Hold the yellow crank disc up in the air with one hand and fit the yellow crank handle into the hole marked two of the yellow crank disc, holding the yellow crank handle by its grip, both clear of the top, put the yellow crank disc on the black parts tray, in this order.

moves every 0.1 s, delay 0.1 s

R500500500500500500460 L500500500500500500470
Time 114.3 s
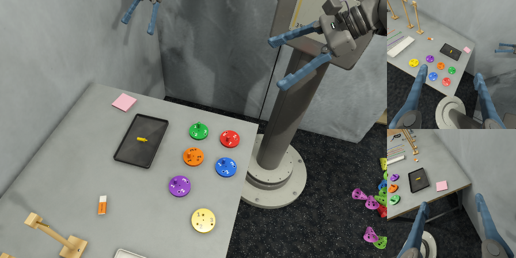C554 R436666499457566439418501558124e528589582 L545616384426566508499486599124e645619332

R495504498502498501460 L494500499
R488511494506494503460 L484499498499501500500
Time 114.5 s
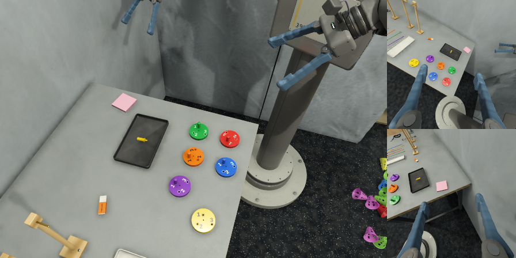C554 R436666499457566439418501558124e528589582 L545616384426566508499486599124e645619332

R479521486513489506500 L470500494499503499500
R471529477519483508460 L458503488498504499500
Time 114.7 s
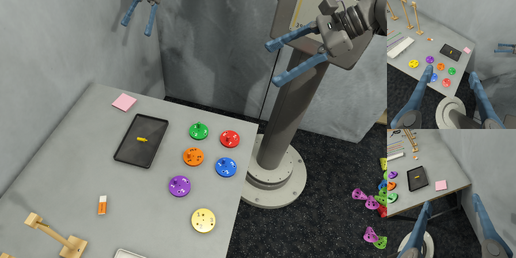C554 R434668498458568440416497554095e525590581 L542616383426567509500487599094e644619332

R469533467523479510460 L452510482498505499500
R472534459524476510460 L452517476497505499500
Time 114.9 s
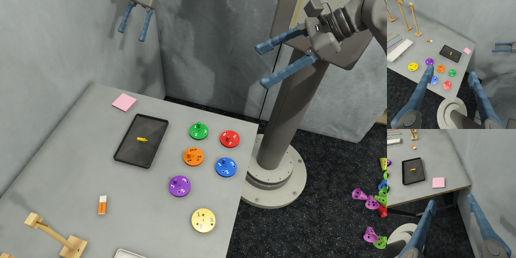C554 R429673493461573444411486543084e517589577 L534617381427568510503488599094e639618333

R479532452524474509460 L457526471497506500500
R485529447523473508500e447532462 L462533466497506500500
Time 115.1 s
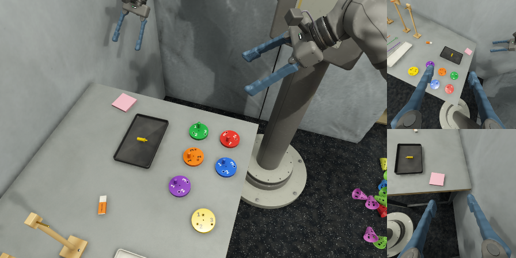C554 R424679486465579449407476526079e506589570 L525620377428569512506489599094e634619334

R491526442523472508460e452550464 L466541463497506500500
R496524438522472507481 L470547460497505500500
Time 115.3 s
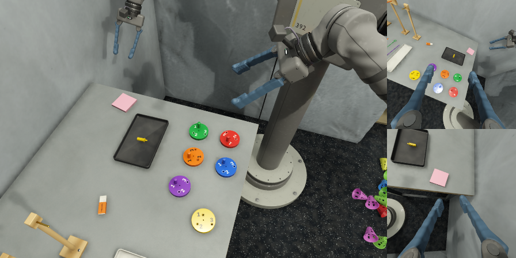C554 R422685476470584455405469506037e496594563 L519626371429569513510491599094e632622334

R500521436521472506500 L475553457497505500500
R504520436520473505500 L479557456498505500500
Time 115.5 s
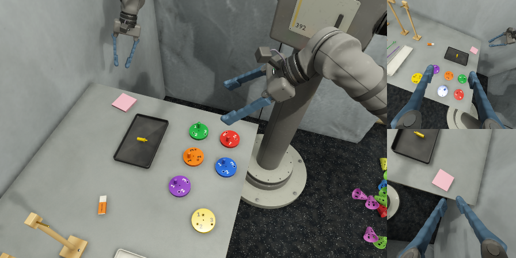C554 R421689465474589462407466485025e488605556 L513634364430570515513493599094e631626335

R508518435518473504500 L483560455498505500500
R512516434517473502500 L486561456498505500500
